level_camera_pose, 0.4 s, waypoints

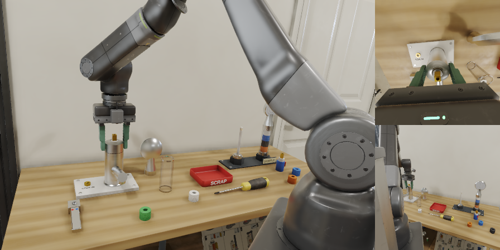R -192 283 747, 1 100 0, 90 0 43, 53. Base. Camera 415, 2 26 96, 100 -8 0
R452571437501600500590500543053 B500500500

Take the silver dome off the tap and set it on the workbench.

R452556437501600500590500543043
